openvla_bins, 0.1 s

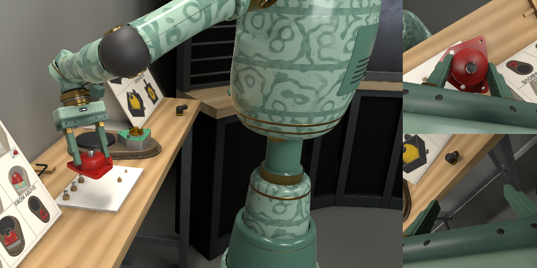R 132 -145 1660, -80 49 36, 46 9 89, 110. L -252 52 1028, 26 97 -3, -79 20 -58, 58. Base. Camera 1422, 4 -93 -37

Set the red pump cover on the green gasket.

128 128 128 128 128 128 255 130 121 145 129 98 116 110 128 128 128
